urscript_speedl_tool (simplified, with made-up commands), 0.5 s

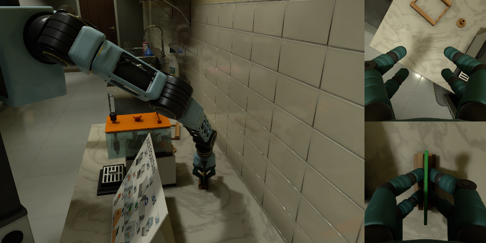R 80 619 963, 3 93 38, 100 0 -7, 0, tips 19 -7 130, 19 8 131, -19 6 131, -19 -8 131. L -396 212 1273, 36 88 30, 65 0 -76, 50, tips 18 33 131, 19 -33 131, -19 -33 131, -19 33 131. Base. Camera 1423, 0 38 93, 100 1 0

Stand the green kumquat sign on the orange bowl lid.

right: speedl(in_tool([0.051, -0.002, -0.109, 0.01, 0.01, -0.01]), a=5)
right: rq_move(254)
right: set_thumb([0.000, 0.000, 0.000])
right: set_index([0.000, 0.000, 0.000])
right: set_middle([0.000, 0.000, 0.000])
right: set_ring([0.000, 0.000, 0.000])
left: speedl(in_tool([0.000, 0.000, 0.000, 0.00, 0.00, 0.00]), a=5)
left: rq_move(142)
left: set_thumb([0.000, 0.000, 0.000])
left: set_index([0.000, 0.000, 0.000])
left: set_middle([0.000, 0.000, 0.000])
left: set_ring([0.000, 0.000, 0.000])
set_base([0.000, 0.000, 0.000])
